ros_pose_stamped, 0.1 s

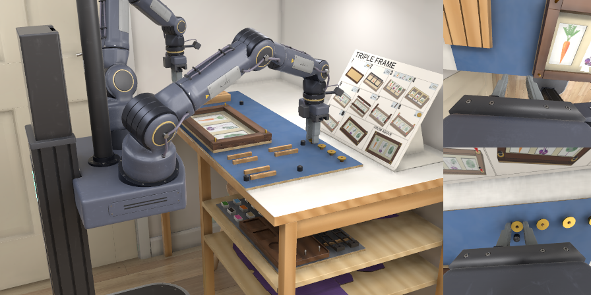R 634 -28 28, 0 0 -100, 0 -100 0, 25. L 341 451 121, 0 0 -100, 0 -100 0, 39. Camera -257 -1450 653, 35 86 -37, 92 -38 -3
right_pose: {position: {x: 0.6343, y: -0.0283, z: 0.0278}, orientation: {x: 1.000, y: -0.001, z: 0.002, w: 0.001}}
right_gripper: {position: 0.0250}
left_pose: {position: {x: 0.3413, y: 0.4507, z: 0.1207}, orientation: {x: 1.000, y: 0.002, z: 0.000, w: 0.001}}
left_gripper: {position: 0.0390}

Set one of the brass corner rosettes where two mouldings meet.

right_pose: {position: {x: 0.6339, y: -0.0284, z: 0.0468}, orientation: {x: 1.000, y: 0.000, z: 0.003, w: 0.000}}
right_gripper: {position: 0.0000}
left_pose: {position: {x: 0.3414, y: 0.4507, z: 0.1206}, orientation: {x: 1.000, y: 0.002, z: 0.000, w: 0.000}}
